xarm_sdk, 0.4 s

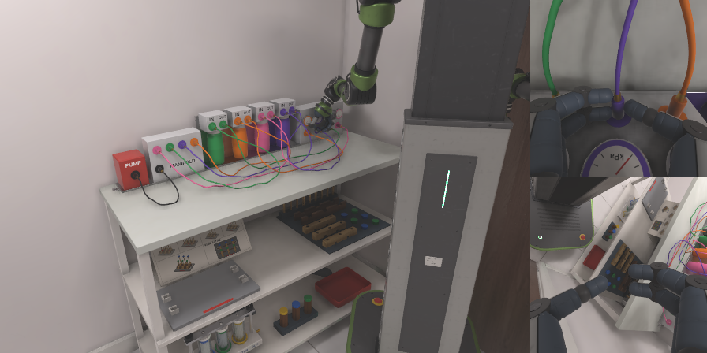R 169 -96 150, -13 63 -77, -11 76 64, 22, tips 0 -20 129, 12 19 131, -12 19 130. L 530 471 54, 15 15 -98, -71 71 0, 12, tips 0 14 128, 12 -15 130, -12 -14 130. Base. Camera -1202 175 591, 87 29 -40, 30 -95 -4
right.set_servo_cartesian([169.2, -96.2, 149.8, 140.3, -1.7, -170.2])
right.set_gripper_position(148)
right.move_thumb(0.0, -20.2, 129.4)
right.move_index(11.5, 19.0, 130.5)
right.move_middle(-11.5, 18.6, 130.4)
left.set_servo_cartesian([530.0, 470.6, 53.6, -179.9, 12.3, -134.9])
left.set_gripper_position(79)
left.move_thumb(0.0, 14.4, 127.5)
left.move_index(11.5, -14.7, 129.7)
left.move_middle(-11.5, -14.3, 129.9)
base.move(0.0, 0.0, 0.0)

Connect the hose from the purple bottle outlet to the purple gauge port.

right.set_servo_cartesian([169.2, -96.4, 149.8, 140.3, -1.7, -170.2])
right.set_gripper_position(146)
right.move_thumb(0.0, -20.0, 129.3)
right.move_index(11.5, 18.8, 130.5)
right.move_middle(-11.5, 19.4, 130.9)
left.set_servo_cartesian([529.6, 470.0, 54.0, -179.9, 12.3, -134.9])
left.set_gripper_position(150)
left.move_thumb(0.0, 20.1, 129.7)
left.move_index(11.5, -19.3, 130.8)
left.move_middle(-11.5, -19.4, 130.6)
base.move(-0.1, -0.1, 0.0)
